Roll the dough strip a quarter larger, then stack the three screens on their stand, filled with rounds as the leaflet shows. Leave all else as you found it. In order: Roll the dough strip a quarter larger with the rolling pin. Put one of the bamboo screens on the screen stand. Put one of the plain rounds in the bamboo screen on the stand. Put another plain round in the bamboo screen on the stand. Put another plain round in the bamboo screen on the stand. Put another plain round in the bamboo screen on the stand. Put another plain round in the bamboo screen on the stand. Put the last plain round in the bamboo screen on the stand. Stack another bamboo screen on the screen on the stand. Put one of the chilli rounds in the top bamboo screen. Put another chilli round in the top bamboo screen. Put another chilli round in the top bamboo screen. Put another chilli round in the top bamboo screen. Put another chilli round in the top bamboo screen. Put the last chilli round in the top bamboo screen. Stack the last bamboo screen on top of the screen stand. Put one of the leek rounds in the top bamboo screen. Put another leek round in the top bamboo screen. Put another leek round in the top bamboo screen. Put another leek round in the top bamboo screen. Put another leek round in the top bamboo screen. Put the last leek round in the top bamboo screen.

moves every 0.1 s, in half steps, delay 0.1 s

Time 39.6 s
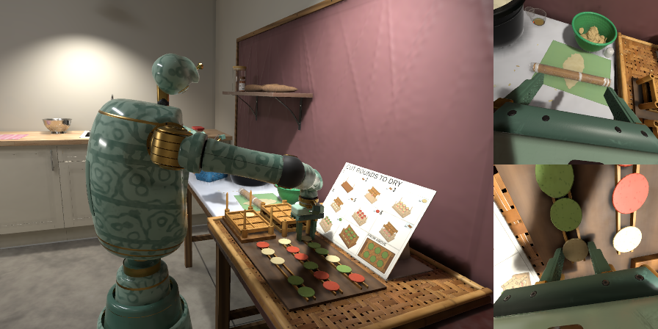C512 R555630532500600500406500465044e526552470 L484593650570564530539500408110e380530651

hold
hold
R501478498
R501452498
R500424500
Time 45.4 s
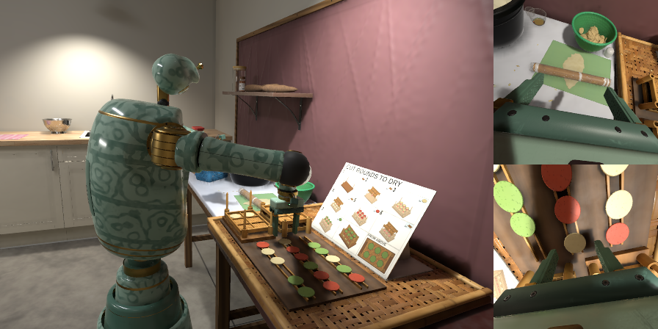C512 R535623524500600499406500465066e527547456 L484593650570564530539500408110e380530651

hold
hold
R500516500
R500532500
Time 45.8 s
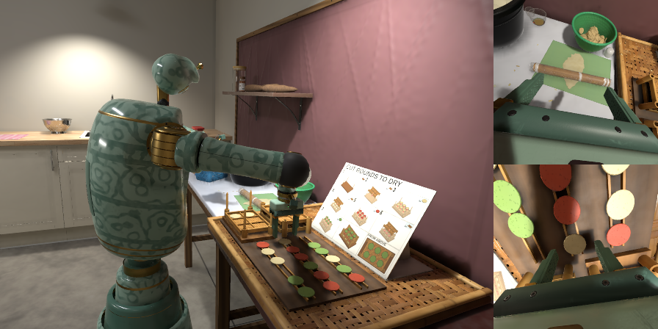C512 R535623524500600500406500465066e527547455 L484593650570564530539500408110e380530651

R500534500
R500524500
hold
hold
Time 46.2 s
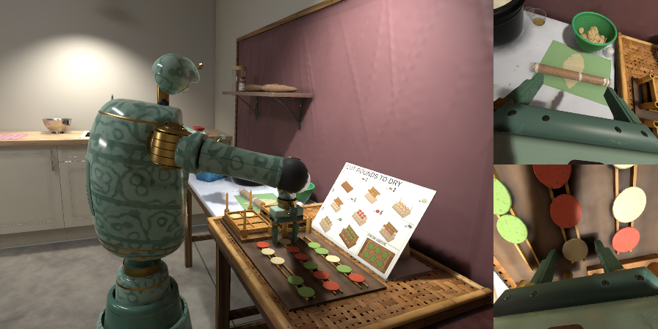C512 R535629524500600499406500465066e526551456 L484593650570564530539500408110e380530651

R500500500
hold
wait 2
R498498499500500500477
hold
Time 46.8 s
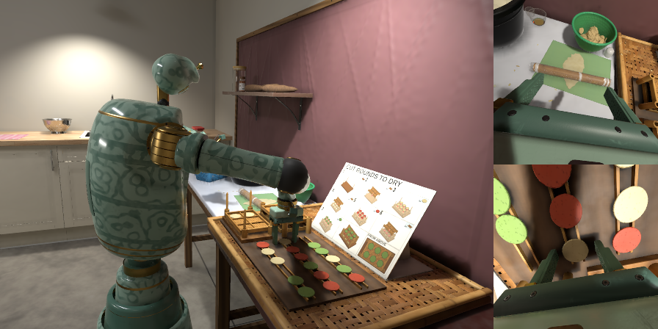C512 R535630524500600499406500465066e526551456 L484593650570564530539500408110e380530651

hold
hold
hold
hold
R500478500
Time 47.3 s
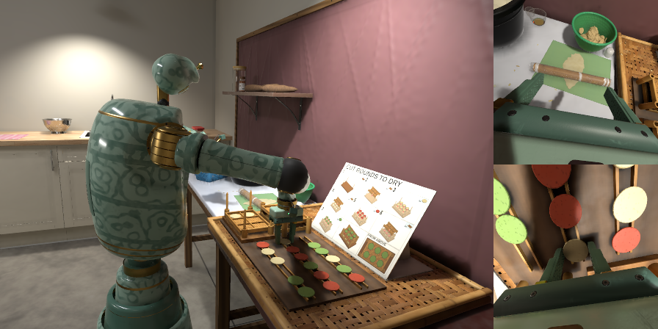C512 R535629524500600499406500465043e526551456 L484593650570564530539500408110e380530651

R500452500
R500422500e505448491
R498402499
R499392502
